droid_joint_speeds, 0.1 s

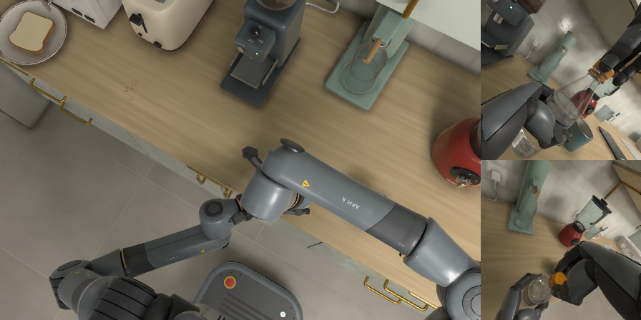R joints 105 30 -78 98 -102 108 -56, 441 59 244, -1 1 -100, 77 -64 -1, 22, tips 15 25 123, 25 63 124, 6 64 124, -14 58 121. L joints -17 40 -35 122 -39 -4 144, 443 40 119, 24 -95 -17, -97 -25 1, 39, tips 16 -18 123, 26 -73 124, 6 -75 124, -16 -81 121. Torso joints 737. Camera 238 75 1183, 19 14 -97, 50 -86 -2

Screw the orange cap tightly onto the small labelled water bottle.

[0.54, -0.33, -0.72, -0.72, 1.14, 0.02, 1.19, 0.93, 0.000, 0.000, 0.000, 0.000, 0.000, 0.000, 0.000, 0.000, 0.000, 0.000, 0.000, 0.000, 0.00, -0.01, -0.01, 0.00, -0.01, -0.01, 0.00, 0.75, 0.000, 0.000, 0.000, 0.000, 0.000, 0.000, 0.000, 0.000, 0.000, 0.000, 0.000, 0.000, 0.002]
